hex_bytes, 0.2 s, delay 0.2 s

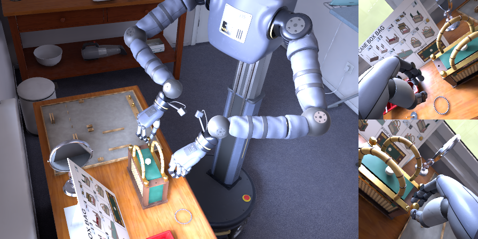R -27 1036 1041, 0 100 0, -84 0 -54, 10, tips 14 33 124, 24 57 125, 6 58 125, -10 42 57, -22 42 51. L 96 984 833, 0 100 0, 92 0 39, 21, tips 15 -29 124, 24 -65 125, 6 -64 125, -10 -41 66, -22 -39 59. Base. Camera 1202, 6 67 74, 100 -9 0

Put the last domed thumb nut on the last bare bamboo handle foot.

82A80182A800800800FFF800800800800800800800800800800800800800800800800800800800800800C85800800800800800800800800800800800800800800800800800800
